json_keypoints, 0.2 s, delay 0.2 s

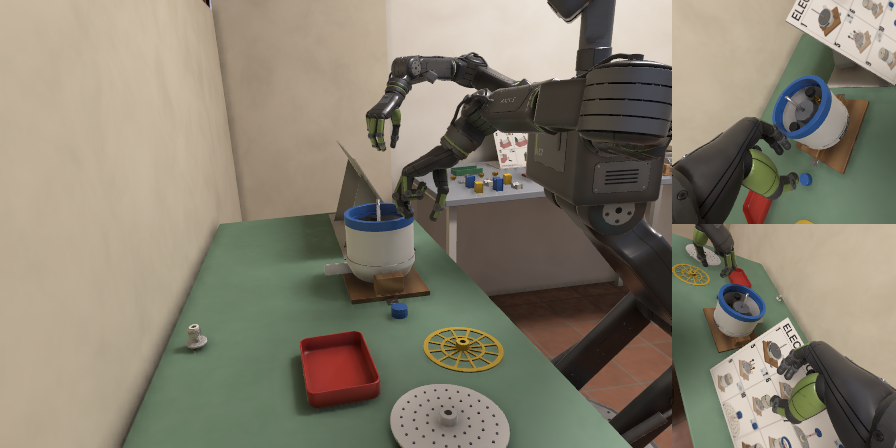R 446 -220 271, 0 1 -100, 72 69 1, 32, tips 15 23 124, 23 70 125, 6 70 125, -10 40 66, -22 39 59. L 411 164 188, 11 13 -99, -91 42 -5, 35, tips 15 -22 124, 24 -72 125, 6 -72 126, -10 -40 66, -22 -39 59. Base. Camera 535 1030 457, 5 -95 -31, -100 -3 -7
{"right": {"points": [445.2, -221.4, 390.8, 426.9, -238.0, 270.6, 464.2, -202.4, 271.0], "thumb": [14.7, 23.5, 123.8], "index": [23.3, 70.1, 125.2], "middle": [6.0, 69.8, 125.1], "ring": [-9.9, 40.0, 66.2], "little": [-21.7, 39.5, 59.3]}, "left": {"points": [397.9, 147.9, 306.6, 386.3, 175.1, 187.1, 435.9, 152.3, 189.6], "thumb": [14.9, -22.0, 124.2], "index": [23.6, -71.6, 125.1], "middle": [6.0, -71.7, 125.5], "ring": [-9.8, -40.4, 65.7], "little": [-21.6, -39.4, 59.0]}, "base": [0.0, 0.0, 0.000]}

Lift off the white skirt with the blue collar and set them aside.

{"right": {"points": [444.7, -222.3, 391.0, 426.4, -238.8, 270.7, 463.9, -203.0, 271.3], "thumb": [14.7, 23.2, 123.9], "index": [23.3, 70.3, 125.2], "middle": [6.0, 70.0, 125.2], "ring": [-10.0, 40.0, 65.8], "little": [-21.3, 39.2, 58.6]}, "left": {"points": [405.6, 82.3, 321.3, 398.2, 115.3, 202.9, 448.2, 93.0, 206.3], "thumb": [15.0, -22.0, 124.2], "middle": [6.0, -71.6, 125.6], "little": [-21.6, -39.4, 60.0]}}
